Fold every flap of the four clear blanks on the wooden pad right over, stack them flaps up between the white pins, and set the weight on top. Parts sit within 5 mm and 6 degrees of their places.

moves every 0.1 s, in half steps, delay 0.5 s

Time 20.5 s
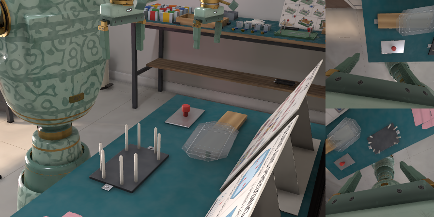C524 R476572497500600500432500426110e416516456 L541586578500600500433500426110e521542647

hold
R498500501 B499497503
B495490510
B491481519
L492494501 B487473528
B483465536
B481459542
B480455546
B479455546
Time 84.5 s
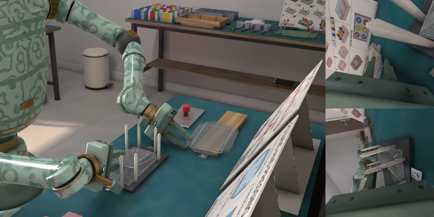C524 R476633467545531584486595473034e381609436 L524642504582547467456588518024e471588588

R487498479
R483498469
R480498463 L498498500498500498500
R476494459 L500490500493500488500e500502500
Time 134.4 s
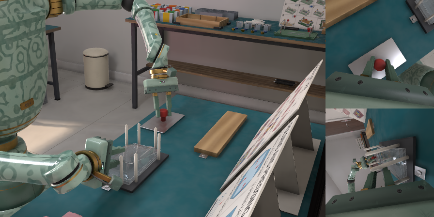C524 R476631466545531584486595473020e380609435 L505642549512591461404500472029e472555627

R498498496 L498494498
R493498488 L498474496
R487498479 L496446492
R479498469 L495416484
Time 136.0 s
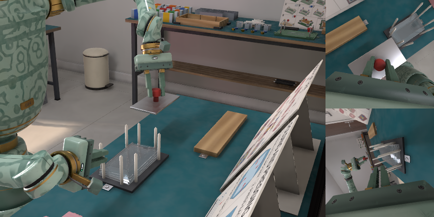C524 R467620450545531584485595473004e373603426 L498615525512591461404500472029e476539613

L470492403
L470494411
L475496425
L484496457
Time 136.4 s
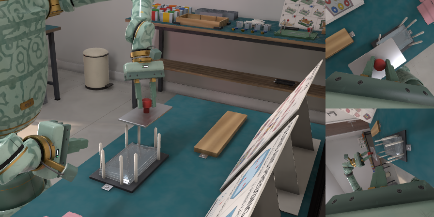C524 R457610444545532583485595472000e363598419 L491615504511591461404500473029e478538592

L495494488
R498498502
L500492504500500500500
hold
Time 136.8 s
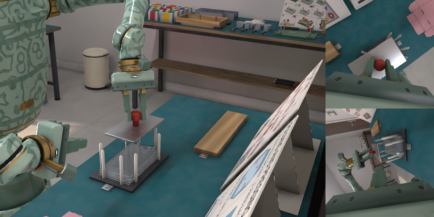C524 R457610444545531584485595473000e363598419 L485615483511591461404500473029e476539572

hold
R498498502500500500540 L498510498
R498498502500500500540 L498528496498498500500
R498500500500500500540 L498550498e499528488
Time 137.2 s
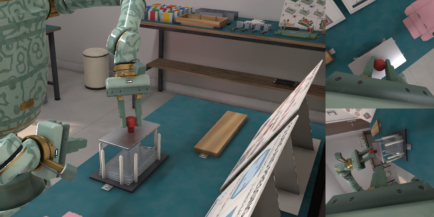C524 R457610444545531584485595473000e363598419 L483616477511591461404500473029e474541567

R498498500500500500517 L498564502e499538486
L496564502e497538484
L498556504
L498542504
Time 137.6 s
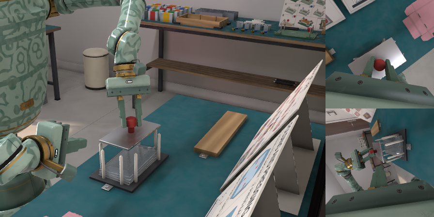C524 R457610444545531584485595473006e363598419 L483617477511591461404500473029e474542566

L496530502
L498514502
L498506502500500500525
L498502502
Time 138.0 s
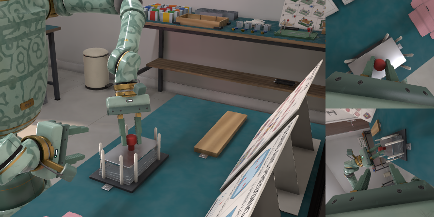C524 R457610444545531584485595473054e363598419 L483631476511591460404500472029e474550563

hold
hold
L498494504
L495462518
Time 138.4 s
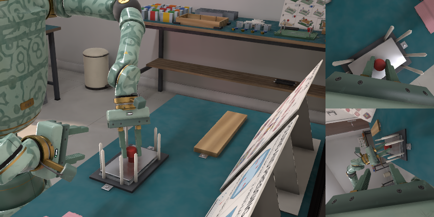C524 R457609444545531584485595473054e363598419 L483638476512591460404500472030e473555562

L494428534
L502414548e514430551
L510416554
L523422559
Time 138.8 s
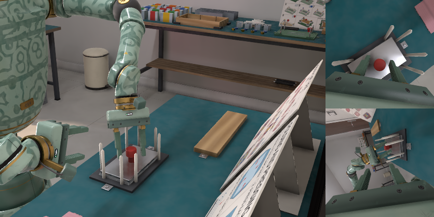C524 R457610444545531584485595473054e363598419 L483639476512591460404500472054e473555562

L527432557
L518458537
hold
hold
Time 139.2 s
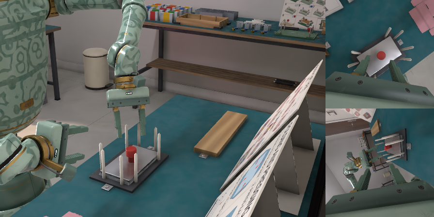C524 R457610444545531584485595473054e363598419 L483624484512591460404500472054e476545569

R500500500
hold
hold
hold
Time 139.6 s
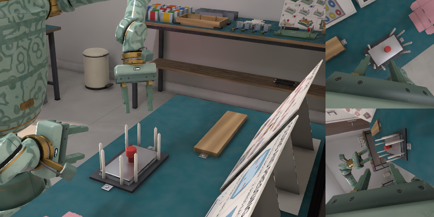C524 R457609444545531584485595473054e363598419 L487612493512591460404500472054e477536582

hold
hold
hold
hold
